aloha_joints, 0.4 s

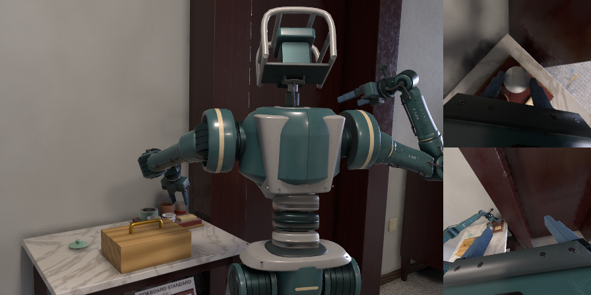R joints 11 68 64 135 -70 91 23, 292 -323 537, 82 46 -35, 45 -89 -10, 110. L joints 64 33 -68 54 -102 59 -21, 655 253 86, 34 -26 -90, -59 -81 1, 53. Torso joints 452. Base. Camera -1120 431 582, 97 -19 -14, -19 -98 2
[1.117, 0.572, -1.180, 0.938, -1.787, 1.035, -0.368, 0.48, 0.200, 1.185, 1.120, 2.352, -1.219, 1.588, 0.403, 1.00, 0.452, 0.000, 0.000, 0.000]

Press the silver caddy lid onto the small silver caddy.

[1.118, 0.572, -1.181, 0.938, -1.786, 1.038, -0.368, 0.39, 0.201, 1.186, 1.121, 2.351, -1.217, 1.589, 0.404, 1.00, 0.452, 0.000, 0.000, 0.000]
